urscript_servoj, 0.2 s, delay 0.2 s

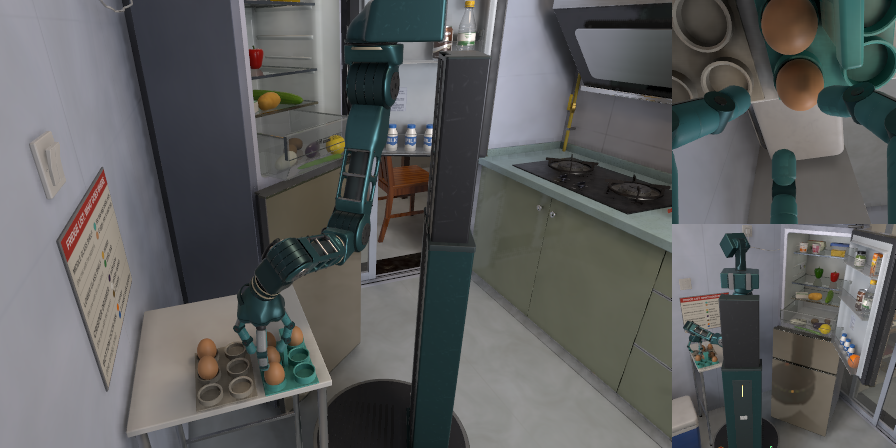R joints -72 18 92 -41 -102 -103, 271 367 913, 0 4 -100, -96 27 1, 52, tips 0 -34 153, 29 17 153, -30 17 153. Torso joints 767. Base. Camera 16 1031 1529, 14 -90 -42, -99 -14 -2
servoj([-1.2561, 0.3121, 1.6068, -0.7083, -1.7835, -1.7982])
rq_move(166)
set_thumb([0.000, -0.034, 0.153])
set_index([0.029, 0.017, 0.153])
set_middle([-0.030, 0.017, 0.153])
set_torso([0.767])
set_base([0.000, 0.000, 0.0000])

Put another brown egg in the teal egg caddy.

servoj([-1.0484, 0.3453, 1.6175, -0.6716, -1.7655, -1.7751])
rq_move(158)
set_thumb([0.000, -0.037, 0.153])
set_index([0.031, 0.018, 0.153])
set_middle([-0.032, 0.018, 0.153])
set_base([0.000, 0.000, -0.0002])
